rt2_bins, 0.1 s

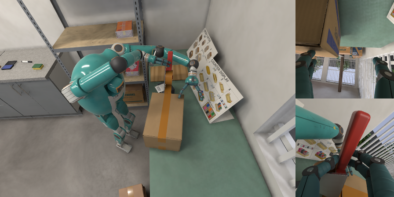R 437 259 340, 98 8 -16, 17 -68 71, 17, tips 0 -20 145, 12 18 147, -12 11 145. L 645 146 202, 22 -83 -51, 96 28 -4, 126, tips 0 75 146, 12 -74 146, -12 -74 147. Base. Camera 738 -532 1015, -34 53 -78, 89 45 -9

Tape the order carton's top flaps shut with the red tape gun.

0 128 128 128 128 128 128 251 128 128 128 128 128 128 128 128 128 128 128 128 128 128 128 0 128 128 128 128 128 128 128 128 128 128 128 128
